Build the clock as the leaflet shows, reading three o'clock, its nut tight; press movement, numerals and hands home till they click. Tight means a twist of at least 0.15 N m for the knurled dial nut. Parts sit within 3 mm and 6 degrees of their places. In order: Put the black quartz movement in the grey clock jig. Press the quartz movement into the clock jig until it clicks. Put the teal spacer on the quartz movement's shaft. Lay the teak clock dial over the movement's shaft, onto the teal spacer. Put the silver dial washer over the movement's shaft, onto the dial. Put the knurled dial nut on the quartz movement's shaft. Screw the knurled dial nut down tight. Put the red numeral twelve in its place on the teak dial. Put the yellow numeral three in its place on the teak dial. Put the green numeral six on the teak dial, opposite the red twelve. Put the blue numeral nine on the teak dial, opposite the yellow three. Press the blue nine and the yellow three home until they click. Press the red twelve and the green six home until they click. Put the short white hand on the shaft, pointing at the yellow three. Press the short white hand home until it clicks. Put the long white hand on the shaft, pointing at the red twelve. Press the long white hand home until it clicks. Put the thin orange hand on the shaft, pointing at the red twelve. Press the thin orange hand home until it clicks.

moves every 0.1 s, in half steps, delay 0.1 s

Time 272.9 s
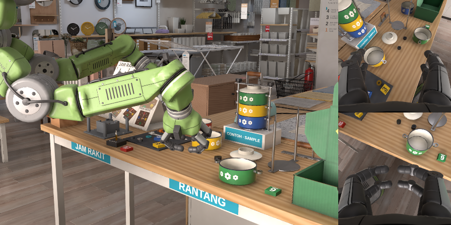C513 R517582507518578560595502468017t518482629i518515628m482515628r482485628e429541469 L511564596573565479471502404126t518574647i518426647m482426647r482574647e401537569

R516522450513520492500i500505502m500505502r500495502
R516522450515520489500t500498502
R515522452515520489500 L497498500
R511518461511516491500
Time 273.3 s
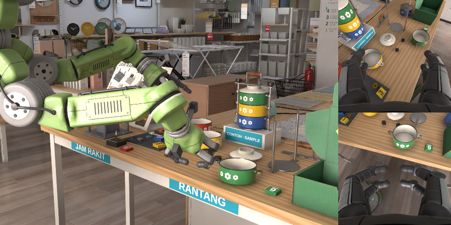C513 R521587496532570564589501454023t518480630i518519630m482519630r482481630e425544469 L512565594574564478472500404126t518574647i518426647m482426647r482574647e401538568

R508512471507510493500
R503504485502506497500
hold
hold
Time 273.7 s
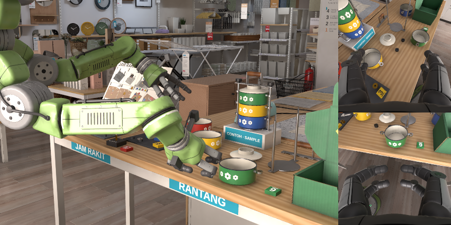C513 R523589491539565565585500448024t518480631i518520630m482520630r482480630e424546469 L512565594574564478471500404126t518574647i518426647m482426647r482574647e401538568

hold
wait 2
R496498499 L496498499
hold
hold
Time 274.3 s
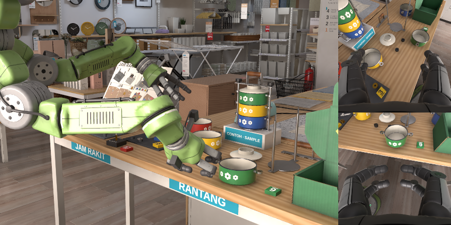C513 R523589491539566564585500448024t518480631i518520630m482520630r482480630e423545469 L512565594574564478471500404126t518574647i518426647m482426647r482574647e401538568

hold
B500502503
B499509511
B497520522
B496530533
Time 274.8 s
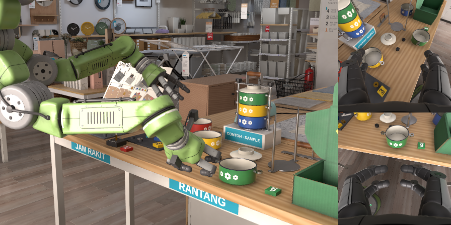C513 R523589493538566565586500449024t518480631i518520630m482520630r482480630e423545471 L510565596574564480473501404126t518574647i518426647m482426647r482574647e399538569

B495539544
B493546553
B491553560
B490558566
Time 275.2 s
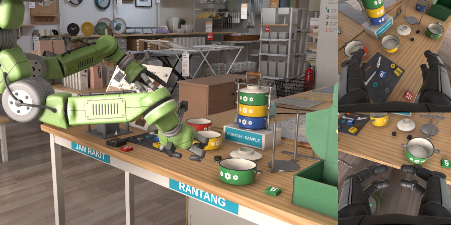C513 R515589525530566569592500460024t518480631i518520630m482520630r482480630e419545490 L490565626576564489485500401126t518574647i518426647m482426647r482574647e384538584

L498496496500500500500 B490560569
L497496498 B489561571
B489561571
L497498498 B489559569
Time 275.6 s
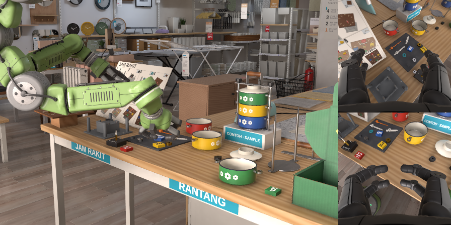C513 R495589573515566574598500480024t518480631i518520630m482520630r482480630e408545519 L449565666576564504506500400126t518574647i518426647m482426647r482574647e354538604

B491555564
B492549557
B493543549
B495534540
